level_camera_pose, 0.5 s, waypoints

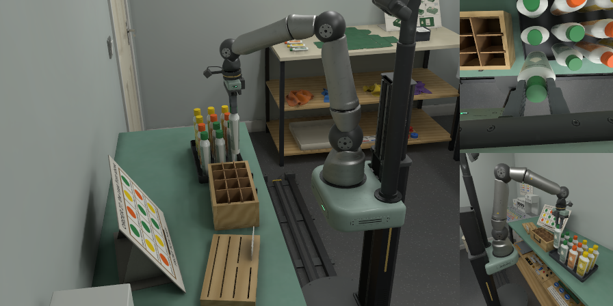R -18 750 1761, 1 100 0, -17 0 99, 28. Base. Camera 1032, -2 47 88, 100 4 0
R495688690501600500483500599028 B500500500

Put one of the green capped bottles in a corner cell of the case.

R490679653500600500486500599000
